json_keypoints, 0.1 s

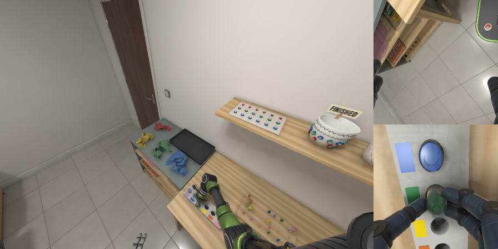R 443 -119 835, 3 -3 -100, 71 -70 4, 16, tips 0 -17 144, 12 16 146, -12 15 146. L 167 212 1011, 48 -5 -88, -87 8 -48, 126, tips 0 75 145, 12 -74 147, -12 -74 147. Base. Camera 116 -3 1845, 76 -3 -65, -4 -100 0
{"right": {"points": [439.3, -115.2, 955.3, 430.4, -106.3, 834.6, 455.6, -131.4, 836.2], "thumb": [0.0, -17.2, 144.3], "index": [11.5, 16.2, 146.2], "middle": [-11.5, 14.8, 146.1]}, "left": {"points": [109.1, 217.5, 1116.5, 102.7, 217.8, 976.2, 230.4, 206.4, 1046.4], "thumb": [0.0, 75.2, 145.4], "index": [11.5, -74.1, 146.5], "middle": [-11.5, -74.1, 146.5]}, "base": [0.0, 0.0, 0.000]}

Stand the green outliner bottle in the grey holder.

{"right": {"points": [438.8, -115.1, 954.7, 435.0, -111.3, 834.4, 449.7, -126.0, 835.3], "thumb": [0.0, -7.8, 140.9], "index": [11.5, 8.3, 143.6], "middle": [-11.5, 6.7, 142.9]}, "left": {"points": [109.2, 217.8, 1116.5, 102.7, 218.0, 976.1, 230.4, 206.6, 1046.3]}}
